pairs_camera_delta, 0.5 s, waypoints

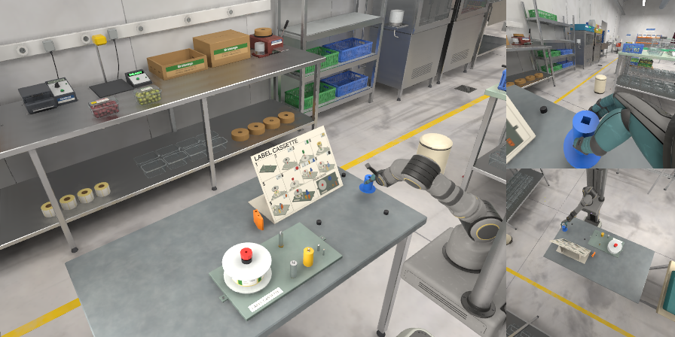R 514 51 1646, -42 38 83, 73 -40 55, 33, tips 12 15 104, 18 61 105, 3 61 105. Base. Camera 1062, -4 -83 -55

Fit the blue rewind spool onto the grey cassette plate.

position x=-157 y=+31 z=-91 rotation rx=-1.4 ry=-23.1 rz=-16.2 grip=-15 thumb thumb_x=+2 thumb_y=+21 thumb_z=-5 index index_x=-1 index_y=-14 index_z=-4 middle middle_x=+0 middle_y=-8 middle_z=-2 | base forward=+0 left=+0 turn_left=+0.0
